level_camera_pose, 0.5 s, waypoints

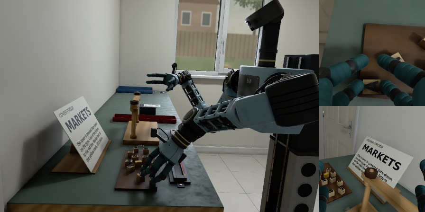R 1 120 1212, -64 7 -76, -76 -19 62, 112, tips 19 -66 131, 19 66 131, -19 66 131, -19 -66 131. L -16 356 697, -63 78 -6, -9 0 100, 9, tips 19 14 130, 19 -12 129, -19 -18 130, -19 18 130. Base. Camera 403, 1 19 98, 100 -5 0
R500530553436507424424481562112t500500500i500500500m500500500r500500500 L496589424437578494491500600009t500500500i500500500m500500500r500500500 B500500500

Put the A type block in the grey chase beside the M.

L497574429438578509514500599019t500504501i500494502
